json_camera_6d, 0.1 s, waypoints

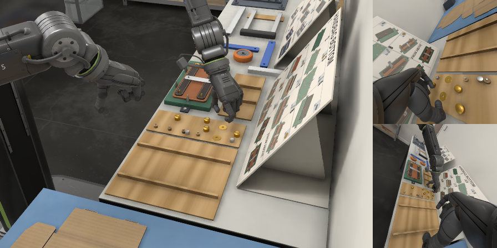R -123 -35 802, 2 79 61, 81 -38 45, 39, tips 13 4 97, 13 74 98, 5 37 63, -8 34 55, -18 33 50. L 91 -17 1050, 1 79 62, -49 -53 69, 18, tips 14 -18 90, 14 -60 91, 5 -36 62, -8 -34 56, -18 -33 50. Base. Camera 663, -2 -79 -61
{"right": {"position": [-0.123, -0.035, 0.802], "rotation": [-0.589, -0.487, 0.645, 0.808, -0.376, 0.454], "gripper": 0.039, "thumb": [0.013, 0.004, 0.097], "index": [0.013, 0.074, 0.098], "middle": [0.005, 0.037, 0.063], "ring": [-0.008, 0.034, 0.055], "little": [-0.018, 0.033, 0.050]}, "left": {"position": [0.091, -0.017, 1.050], "rotation": [-0.870, 0.311, -0.383, -0.493, -0.532, 0.688], "gripper": 0.018, "thumb": [0.014, -0.018, 0.090], "index": [0.014, -0.060, 0.091], "middle": [0.005, -0.036, 0.062], "ring": [-0.008, -0.034, 0.056], "little": [-0.018, -0.033, 0.050]}, "base": [0.000, 0.000, 0.000]}

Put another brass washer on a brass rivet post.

{"right": {"position": [-0.123, -0.036, 0.803], "rotation": [-0.580, -0.489, 0.652, 0.815, -0.373, 0.444], "gripper": 0.040, "thumb": [0.013, 0.004, 0.096], "index": [0.014, 0.074, 0.097], "middle": [0.005, 0.037, 0.063], "ring": [-0.008, 0.034, 0.055], "little": [-0.018, 0.033, 0.049]}, "left": {"position": [0.094, -0.007, 1.050], "rotation": [-0.895, 0.284, -0.344, -0.446, -0.539, 0.715], "gripper": 0.018, "thumb": [0.014, -0.017, 0.090], "index": [0.014, -0.060, 0.091], "middle": [0.005, -0.036, 0.062], "ring": [-0.008, -0.034, 0.056], "little": [-0.018, -0.033, 0.050]}, "base": [0.000, 0.000, 0.000]}
